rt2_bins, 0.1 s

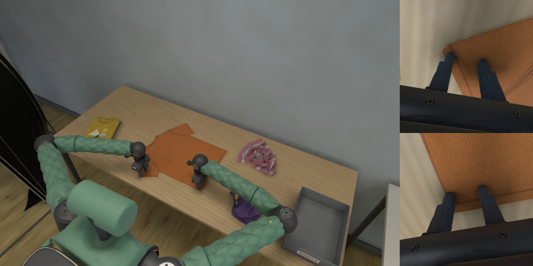R 652 -39 14, 0 0 -100, 100 2 0, 36. L 551 301 14, 0 -1 -100, 100 2 0, 35. Base. Camera -142 -496 1332, 62 36 -70, 51 -86 1

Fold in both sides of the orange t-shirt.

0 128 128 128 128 128 128 184 128 128 128 128 128 128 183 128 128 128
